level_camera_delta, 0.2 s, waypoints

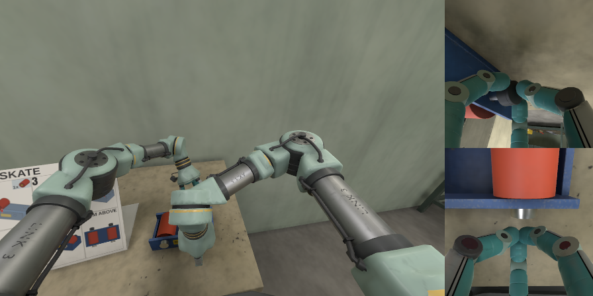R -67 473 239, -3 99 17, 93 9 -36, 0, tips 0 -7 147, 6 4 147, -7 4 147. L -93 474 417, 37 85 -38, -1 41 91, 14, tips 0 6 145, 18 -9 146, -17 -9 146. Base. Camera 514, 0 48 88, 100 0 0

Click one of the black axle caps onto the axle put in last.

R503500508500500500500t500503498i495498497m504497497 L505501491507503499486t499492496i481506490m519506490 B500500500
